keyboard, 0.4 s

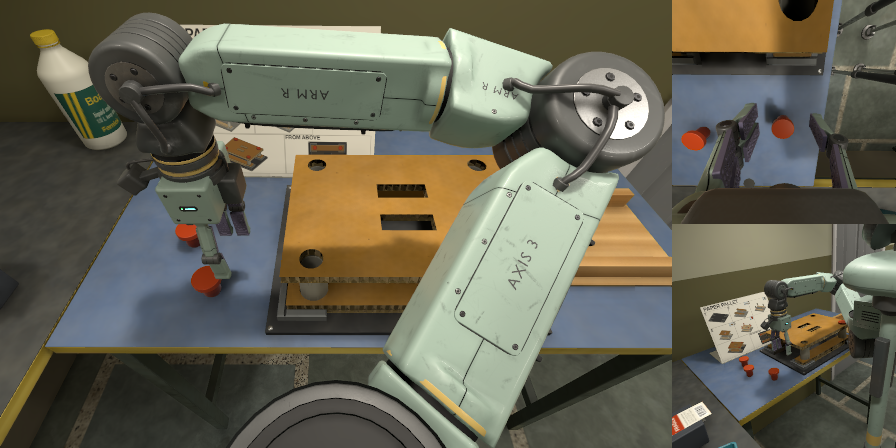R -153 368 281, 1 100 0, 0 0 -100, 64. Base. Head 0 49. Camera 495, 0 75 66, 100 0 0

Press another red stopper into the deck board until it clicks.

> a44 f37 w1
